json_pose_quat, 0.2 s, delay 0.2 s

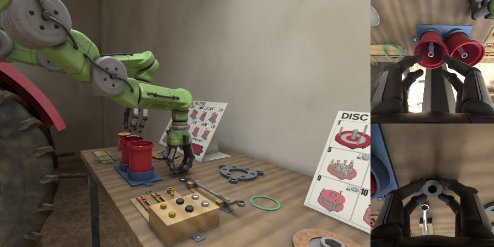R 553 -62 826, 0 0 -100, 100 0 0, 25, tips 19 -20 146, 18 21 146, -18 20 146, -18 -19 146. L 421 66 972, -23 -1 -97, -1 -100 1, 39, tips 19 27 147, 18 -27 146, -18 -27 147, -18 27 147. Base. Camera 126 -743 1109, 55 83 -14, 84 -55 2
{"right": {"position": [0.553, -0.062, 0.826], "rotation": [0.000, 0.707, 0.708, -0.001], "gripper": 0.025, "thumb": [0.019, -0.020, 0.146], "index": [0.018, 0.021, 0.146], "middle": [-0.018, 0.020, 0.146], "ring": [-0.018, -0.019, 0.146]}, "left": {"position": [0.421, 0.066, 0.972], "rotation": [0.004, 0.994, -0.005, -0.114], "gripper": 0.039, "thumb": [0.019, 0.027, 0.147], "index": [0.018, -0.027, 0.146], "middle": [-0.018, -0.027, 0.147], "ring": [-0.018, 0.027, 0.147]}, "base": [0.000, 0.000, 0.000]}

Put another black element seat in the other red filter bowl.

{"right": {"position": [0.552, -0.062, 0.857], "rotation": [0.000, 0.707, 0.707, -0.002], "gripper": 0.010, "thumb": [0.019, -0.008, 0.142], "index": [0.018, 0.005, 0.140], "middle": [-0.018, 0.003, 0.141], "ring": [-0.018, -0.004, 0.141]}}
